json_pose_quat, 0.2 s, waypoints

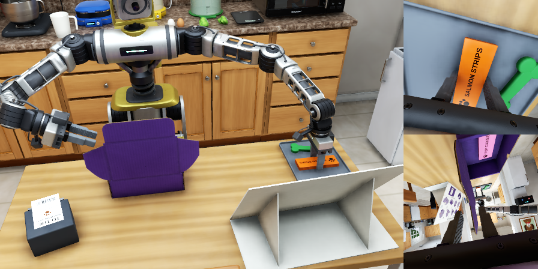R 526 -132 240, -1 88 -47, -100 -1 0, 30. L 470 581 18, 0 7 -100, -100 1 0, 47. Base. Camera 1408 75 840, -81 10 -57, 13 99 -3
{"right": {"position": [0.526, -0.132, 0.240], "rotation": [0.363, -0.607, 0.605, 0.366], "gripper": 0.030}, "left": {"position": [0.470, 0.581, 0.018], "rotation": [0.024, -0.704, 0.710, 0.025], "gripper": 0.047}, "base": [0.000, 0.000, 0.000]}

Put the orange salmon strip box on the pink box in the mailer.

{"right": {"position": [0.525, -0.132, 0.240]}, "left": {"rotation": [0.027, -0.706, 0.708, 0.027], "gripper": 0.044}}
